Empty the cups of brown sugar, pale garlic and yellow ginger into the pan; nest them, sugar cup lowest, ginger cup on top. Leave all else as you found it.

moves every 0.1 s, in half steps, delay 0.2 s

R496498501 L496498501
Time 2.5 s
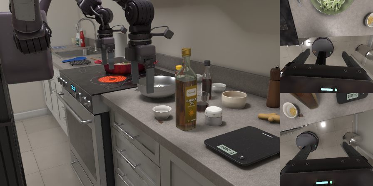C517 R498563450500600500536500407110e426476433 L461566554500600500536500407110e401459595

hold
L498498501499498498500
L500498500499492498500
L503496501497488499500
L504494501495484498500
L506494500494480496500
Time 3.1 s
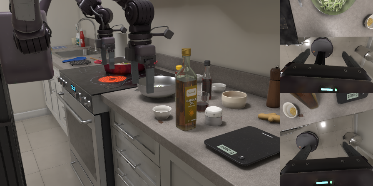C517 R498563450500600500536500407110e426476433 L461566553500600500540500408110e401459595

L506494498494476496500
L508490497494470496500
L510490498492466496500e503502509
L513488500492462496500
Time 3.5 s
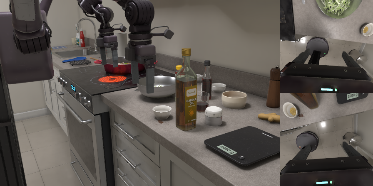C517 R498563450500600500536500407110e426476433 L463564553503600496554495416110e401459599

L515486501490458495500
L515486501488454496500
L517486505486450497500e504508524
L520484503486446497500e502508523
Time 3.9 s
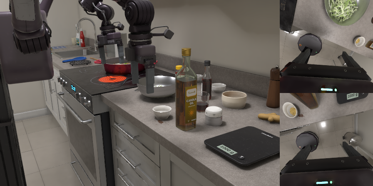C517 R498563450500600500536500407110e426476433 L467562553508599491577488437110e401460602

L520482503484442497500e505510526
L522480507482438498500e505512530
L523480511479436501500e503512533
L526480512477432502500e503514533
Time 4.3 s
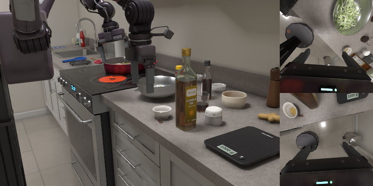C517 R498563450500600500536500407110e426476433 L472559553516598484595481476110e402461609

L526480514475430503500e504516535
L526480518475428503500e502516535
L527478522474426503500e502516535
L526478525470424506500e501518538
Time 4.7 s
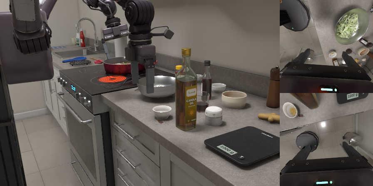C517 R499563450500600500536500407110e426476433 L478554556524594478594483530110e402464617

L527478528469422507500e499520539
L527480533467420508500e498522537
L528480537465420508500e496524537
L527480539463420509500e496524537
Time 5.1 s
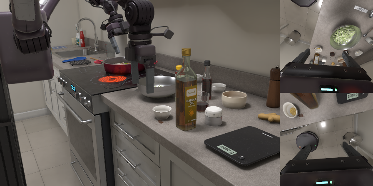C517 R498563450500600500536500407110e426476433 L485550562534590474561500579110e401468625

L526480544461420510500e496524536
L524484549459418510500e494524536
L522486549459420510500e493526534
L521488552459420510500e493528532
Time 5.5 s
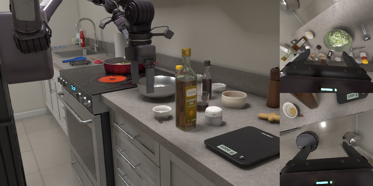C517 R498563450500600500536500407110e426476433 L491546571544585472504529596110e399473634

L520488556457422511500e492528531
L517490558455422510500e490526531
L514492561455424510500
L512494562457426509500
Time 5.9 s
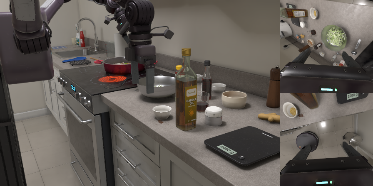C517 R498563450500600500536500407110e426476433 L496544581552581474454552572110e397479641

L510496562457428509500
L508498563456428507500e487524522
L506500564456430507500e484522521
L502500563458434507500e486524520
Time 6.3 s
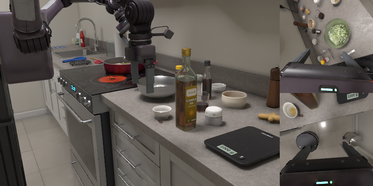C517 R498563450500600500536500407110e426476433 L500543596560577480422563508110e394485649

L499502562460438506500e486524520
L497504563461440503500e488524519
L498504558463442503500e487522517
L494506555465444502500e488520515
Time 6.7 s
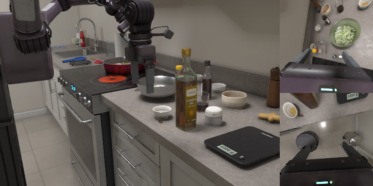C517 R498563450500600500536500407110e426476433 L501543609565575487430552451110e390490653

L494506553467448501500e488520513
L491506552468452501500
L490506548471456502500
L490506544473460501500
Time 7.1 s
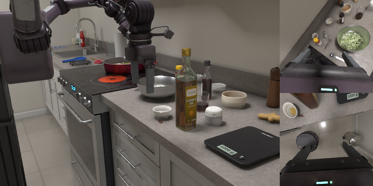C517 R498563450499600500536500407110e426476433 L500545621568574495457533416110e386495657

L491506539477464500500
L489506536478468499500
L490504531482470498500
L491504527485474499500
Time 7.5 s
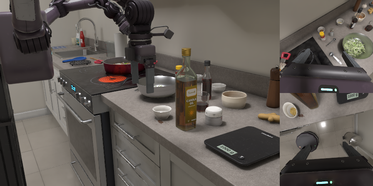C517 R498563450500600500536500407110e426476433 L499546631568574500484515402110e383499659

L491504522487480498500
L492504518489484500500
L494502513493488498500
L496500508496494499500
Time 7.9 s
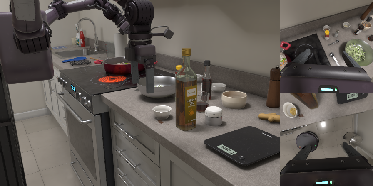C517 R498563450500600500536500407110e426476433 L497548636568573504503503400110e381501661

L497500503498498501500
hold
hold
hold
hold
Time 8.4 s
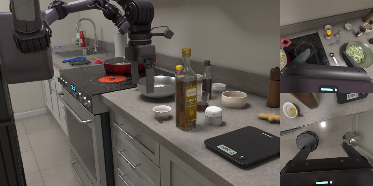C517 R498563450500600500536500407110e426476433 L497548638568573505507500400110e380502661

L494496500
hold
hold
hold
B500500499
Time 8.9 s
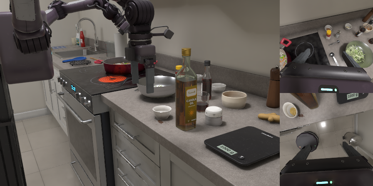C517 R498563450500600500536500407110e426476433 L496548638568573505507500400110e380502661

B502496492
B505488480
B509480466
B512472453
B514466441
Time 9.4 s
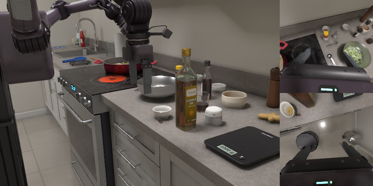C517 R497562444500600499532499405110e425476430 L502548632568573502503500400110e385502659

B516462434
B517459429
B516458428
B515459429
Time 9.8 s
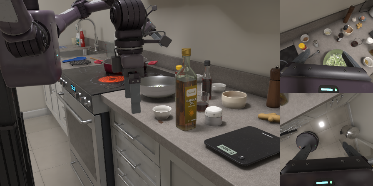C517 R490563408499600500514500401110e417476411 L530548591567573490485500401110e417502643

B515462433
B514466441
B512472451
B509479463
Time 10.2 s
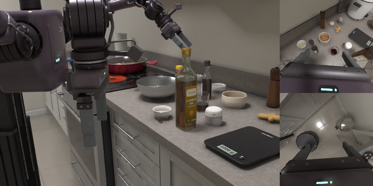C517 R473563371500600500493500400110e402476388 L551548541564573476464500407110e452502616

B506487476
hold
hold
hold
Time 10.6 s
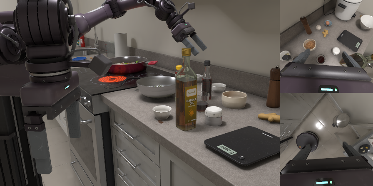C517 R463563354500600501483501401110e392476378 L557548516561574470455501411110e468502598

L499500503
hold
hold
hold
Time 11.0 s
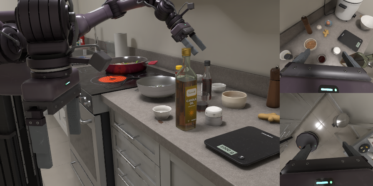C517 R463562356500600500484500401110e392476378 L557548519561573470455500410110e469502598

hold
hold
hold
L495480508500500500492
